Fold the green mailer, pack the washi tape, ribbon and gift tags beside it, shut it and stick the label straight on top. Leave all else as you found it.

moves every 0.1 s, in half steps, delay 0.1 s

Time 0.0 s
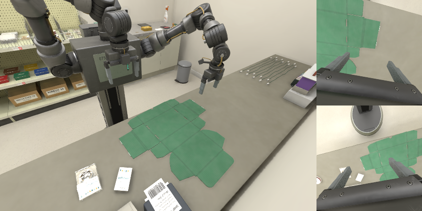C541 R469582385500600500583500556110e400499389 L579613414500600500583500556110e566534475

hold
R500496500 L500496500
R500490500e500490500 L500488500e500490500
R500478500e500478500 L500478500e500478500
R498468500e500464498 L498468500e502466500
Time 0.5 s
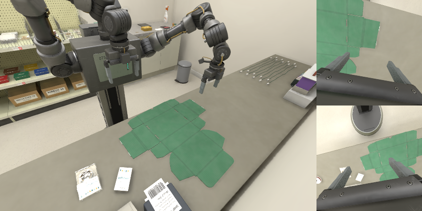C541 R469581385500600500583500556110e400498389 L579612414500600500583500556110e566533475

R498458500e500458500 L498458500e500458500
R498448500e498454502 L500448500e498452500
R500444500e498454506 L500444500e496450500
R500450500e498456504 L500450500e498454500
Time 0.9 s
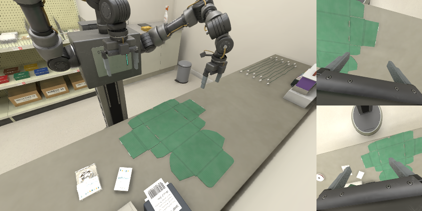C541 R469571385500600500583500556110e400490389 L579602414500600500583500556110e566525475

R500456500e500458502 L500456500e500458500
R500462500e500460498 L500460500e502460500
R500460500e500458498 L500460500e500458500
R500456500e500456500 L500456500e500456500
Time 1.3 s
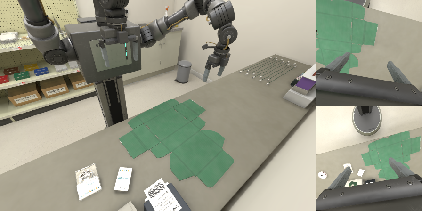C541 R469562385500600500583500556110e400481389 L579593414500600500583500556110e565516475

R500456500e500456500 L498456500e500456500
R500456500e500456500 L498456500e500456500
R498456500e500456500 L500456500e500456500
R500460500e500458498 L500458500e502458500
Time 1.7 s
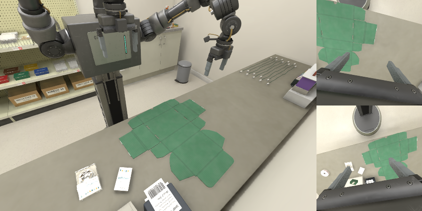C541 R469553385500600500583500556110e400472389 L579584414500600500583500556110e565506475

R500460500e500458498 L500460500e502458500
R500454500e500456500 L500456500e500456500
R500454500e500456502 L500454500e500456500
R498456502e500456500 L498454500e500456500
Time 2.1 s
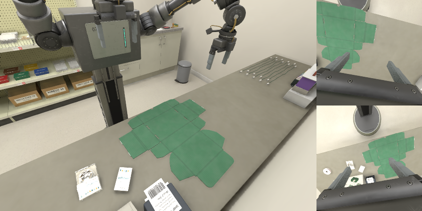C541 R469544385500600500583500556110e400463389 L579575414500600500583500556110e566497475

R498460502e500458498 L498458502e500458500
R500458500e500458500 L500460500e500458500
R500460498e500458500 L500460500e500458500
R500462500e502458498 L500462500e502460500
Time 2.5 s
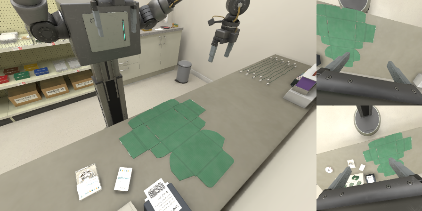C541 R469535385500600500583500556110e400454389 L579566414500600500583500556110e566488475

R500470500e504460494 L500468500e504464500
R500478500e502470496 L500478500e504474500
Re500486498
hold
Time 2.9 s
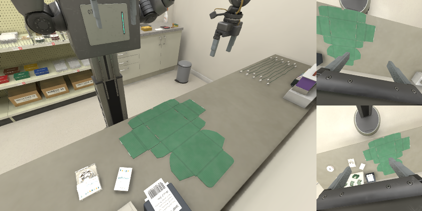C541 R469529385500600500583500556110e400446389 L579560414500600500583500556110e566481475

R500498500
hold
hold
hold
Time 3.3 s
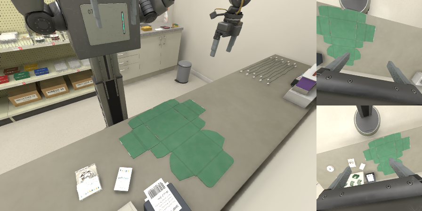C541 R469529385500600500583500556110e400446389 L579560414500600500583500556110e566481475

B499500504
B495500517
L500498502 B490500535
L500498508 B486499548
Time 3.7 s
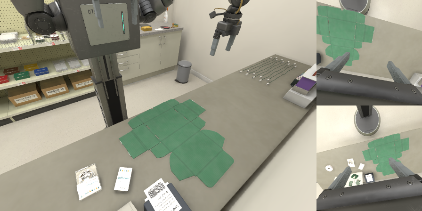C541 R471530387500600500581500559110e401446389 L580561419500600501581500559110e566481478

R500496512 L500498512 B485499550
L500498510 B488500540
B494500522
hold
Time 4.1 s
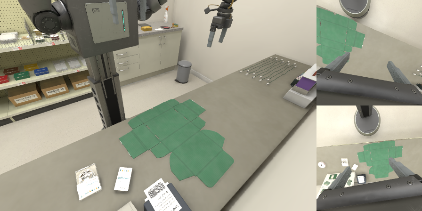C541 R479529401500600499572500569110e410446391 L582560448500600499572501569110e560481502

L498502480
hold
R500500500
hold
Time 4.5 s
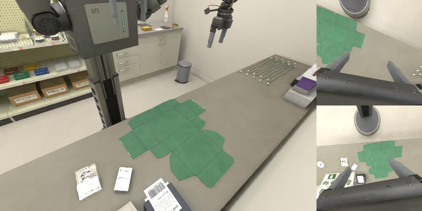C541 R479530398500600501572500569110e410446391 L582561445500600500572500569110e559481504

hold
L500498502
hold
hold
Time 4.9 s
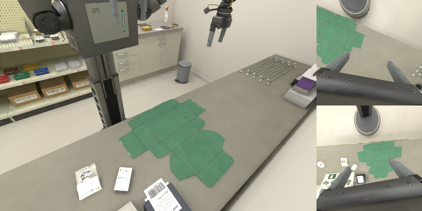C541 R479529400500600500572500569110e410446391 L582560447500600500572500569110e559481504

hold
R496506496500510500497 L500506502500504500497
R494516488500524500489 L498512500500510500493
R488530470500544500500e503520450 L498518496500514500500
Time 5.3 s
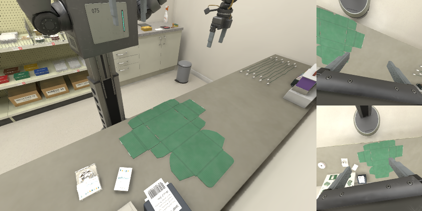C541 R478530398500600500576500566102e410446390 L582561446500600500574500568110e559481503

R483544454500560500490e503528434 L498522490500516500488
R479552442500572500500e499530434 L498532486500524500500
R477556440500578500491e497528442 L496542486500532500491
R475556444500580500500e495528444 L496548490500536500500
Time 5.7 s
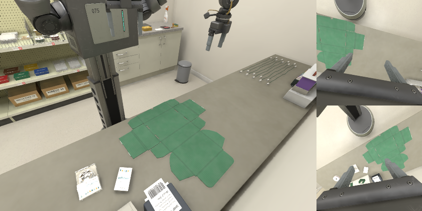C541 R475539389500600500596500527082e411451379 L582567444500600500583500556087e561483502

R477558448500578500491 L498548490500536500489
R479560446498578500500 L496554490500538500500e518536488
R481564442500580500491 L496558488500540500490e524548492
R483564444500580500500 L498558488500540500500e522546492
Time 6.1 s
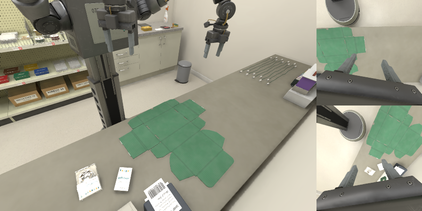C541 R470552378500600500596500470064e410457367 L581578442500600500595500532067e563488499

R483564448500580500490 L498554488500540500490e516538490
R485564454498580500500e503554442 L496554492498540500500
R487560458498578500491e503560442 L496550494498540500490e512534492
R489560458500578500500e503554450 L496550494500540500500e514540492
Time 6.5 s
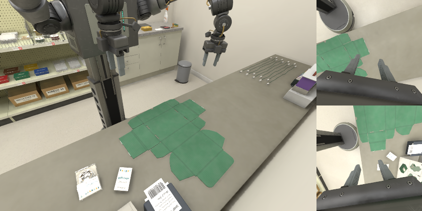C541 R467565367500600500564500423045e411467356 L580589440500600500600500503047e567497497

R489562456500578500491 L496552494500540500490e516546492
R491566456500580500500e501564450 L498554494500540500500e512542490
R491568458500578500491e499572448 L500554494500538500491
R492568460500578500500 L498554494500540500500e510542492
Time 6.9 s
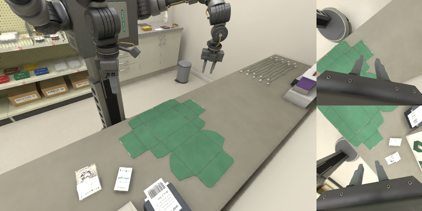C541 R465581357500600501505501400025e411483343 L580602439500600500596501471025e570507494

R492566462498578500490 L496552494500540500492e510544492
R494568466498580500500 L498554496500540500500e506536488
R496566470498580500494 L502554494498540498495e504530488
R498568472500578500500e498576466 L502554494498540500500e506540490
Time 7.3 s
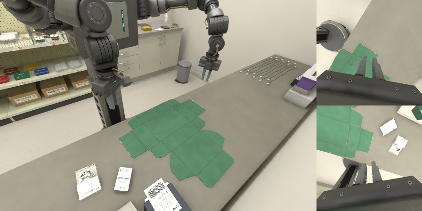C541 R464593350500600500456500410009e412492338 L580612437500600500585501447012e571514492

R498572472500578498500e496582466 L502556494500540500497e504544490
R496578472498578500500 L502556494500540500500
R498582476498580500500 L502556494500540500500
R502582484500578500500 L502552496500538500500
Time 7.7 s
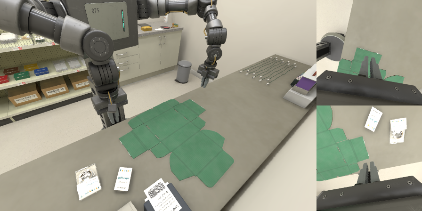C541 R464609344499600500415500448008e412507332 L580623436500600500566500425007e572522489

R502582488500578500503 L504552496500536498500
R504580492498578500503 L504550496498536498500
R504580494498580498492e512564496 L504546494498534500492e500538494
R504578494500576498500e506534496 L504536496500526500500e500534494
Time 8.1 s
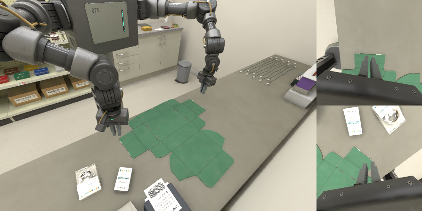C541 R464626342499600500400499502011e414522329 L581634435500600500544500410007e572528485

R504570494500570500500e510560500 L502526498500518500500
R504552496500552500500e504556498 L500518500500514500500
R500536498500534500500e500538500 L500514498500512500500
R500516498498516500500e504518500 L498510498500508500500
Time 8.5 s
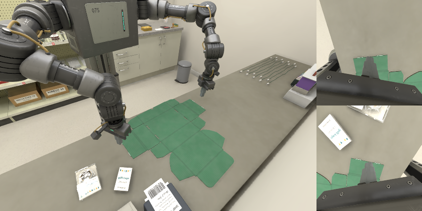C541 R465640341500600500412500547000e417535329 L581640434500600500530500405000e571533483

R500504502e500506502 L500502500
hold
hold
hold
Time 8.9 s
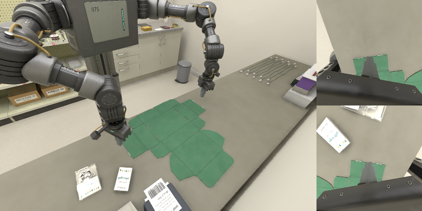C541 R465640341500600500413500549000e417535330 L581640434500600500529500404000e571533482

hold
R500512498 L500512500e500514502
R500528500 L500530500500500498500e498532502
R500554502500500502500 L500556502502500498500e494550490
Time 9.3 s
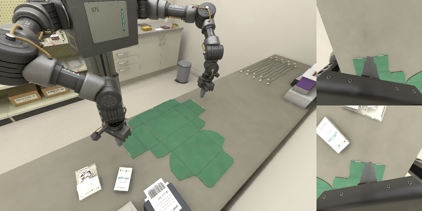C541 R465642341500600500413500549000e417536330 L581642434500600500529500404000e571534483

R502570500498500502500 L500570500502500498500
R500562500 L500562500
R500536498 L500536498
R498518500 L500516500
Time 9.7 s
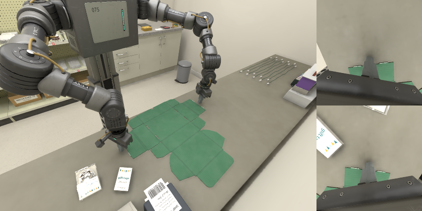C541 R466654341498600499413499549000e420545332 L582655434501600501529501404000e570544480

R498508502 L498506500
L498508500
hold
hold
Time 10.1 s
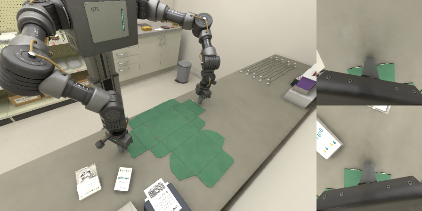C541 R465655341499600498413500549000e420546332 L581655434501600501529500404000e569546479

R506504508 L490504494
R514500516 L482502488
R520500518 L480502484
R514500512 L484500488
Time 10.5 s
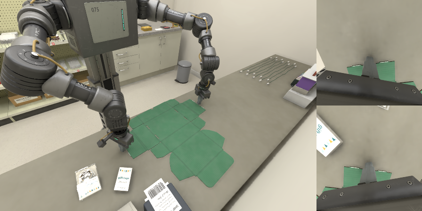C541 R467655342499600499413500549000e422546332 L580655433502600501529501404000e569546479

R510498508502500498500 L488498490
R510494508504500494500 L488496490496502506500
R510486508508500490500 L488486490492502510500
R512476510510500488500 L488478490490502512500
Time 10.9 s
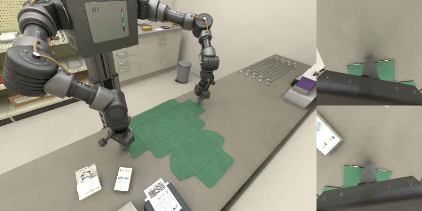C541 R467654343500600500413500549000e421546332 L579654433500600500529500404000e569545479

R516466514514500484500 L484468488486500516500
R520462516516498480500 L480462484484500520500
R526458520516498478500 L476460478482502522500
R530460524516498480500e468484488 L470462474484502520500
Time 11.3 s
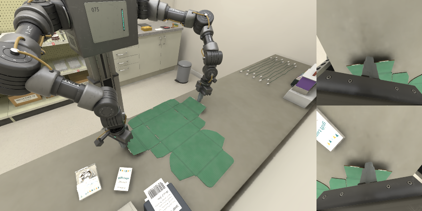C541 R468648344509599507413504549000e415544330 L578648432491599493530496405000e571543484

R536464528512498486500e492482496 L466464470488502514500
R534470526508500492500 L466470470
R516484512500500500500 L484486486500502500500
R490500490494500506500 L510500508506500494500
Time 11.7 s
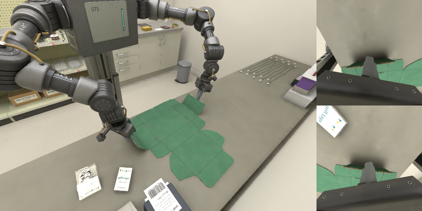C541 R474641348516598513414508550000e412540328 L573641427484598487530492405000e572539488

R470506476492500510500 L530508524510500490500
R462508470490500514500 L538510530510500488500
R462508468490500514500 L538508532510500486500
R474506470490500512500 L534504520510500488500
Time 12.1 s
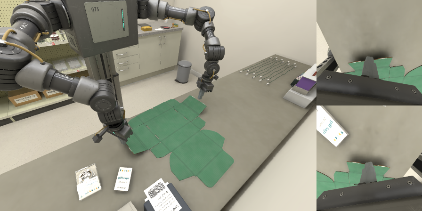C541 R467643342507600506413503549000e413539328 L580643433493600494529496404000e572539487

R520498468492500508500 L526498472508500490500
R572494465494500506500 L517494420506500492500e469500402
R604498471496500506500 L503500392
R612510479e615512555 L495508386504500496500
